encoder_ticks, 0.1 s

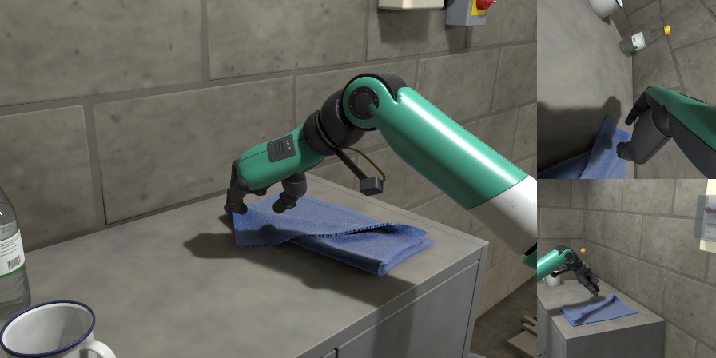R joints -12 15 102 7 -66 -59, 739 146 67, 53 -31 -79, 53 85 3, 23, tips 21 28 153, 22 89 154, 9 54 93. Camera 158 631 400, 71 -61 -35, -65 -76 1
1913,2224,3211,2125,1299,1382,23,21,28,153,22,89,154,9,54,93

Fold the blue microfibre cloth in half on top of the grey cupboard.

1914,2219,3210,2133,1305,1374,24,21,27,153,22,89,155,9,55,93
